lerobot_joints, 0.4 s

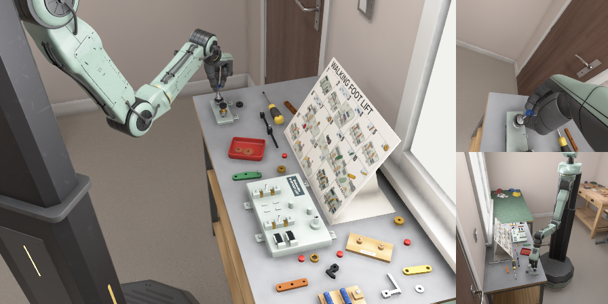R joints 12 16 89 8 -68 -13, 687 -77 100, 2 0 -100, 100 2 2, 13, tips 19 40 149, 31 71 150, 9 72 150, -13 50 72. Torso joints 735. Base. Camera -578 -664 965, 70 31 -65, 37 -93 -5
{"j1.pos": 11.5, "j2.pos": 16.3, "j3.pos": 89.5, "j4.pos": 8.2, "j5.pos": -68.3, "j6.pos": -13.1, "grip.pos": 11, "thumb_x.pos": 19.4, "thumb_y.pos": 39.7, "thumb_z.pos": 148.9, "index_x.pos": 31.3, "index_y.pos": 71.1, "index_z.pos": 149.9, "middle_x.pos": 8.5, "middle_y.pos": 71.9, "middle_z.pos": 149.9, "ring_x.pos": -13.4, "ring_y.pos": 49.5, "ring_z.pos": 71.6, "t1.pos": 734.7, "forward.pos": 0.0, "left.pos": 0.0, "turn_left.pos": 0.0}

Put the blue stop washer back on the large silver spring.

{"j1.pos": 11.6, "j2.pos": 15.9, "j3.pos": 89.6, "j4.pos": 8.3, "j5.pos": -67.8, "j6.pos": -12.6, "grip.pos": 0, "thumb_x.pos": 20.4, "thumb_y.pos": 45.6, "thumb_z.pos": 147.1, "index_x.pos": 30.8, "index_y.pos": 68.5, "index_z.pos": 149.1, "middle_x.pos": 8.4, "middle_y.pos": 69.1, "middle_z.pos": 148.8, "ring_x.pos": -13.4, "ring_y.pos": 49.0, "ring_z.pos": 72.4, "t1.pos": 734.7, "forward.pos": -0.1, "left.pos": 0.0, "turn_left.pos": 0.0}
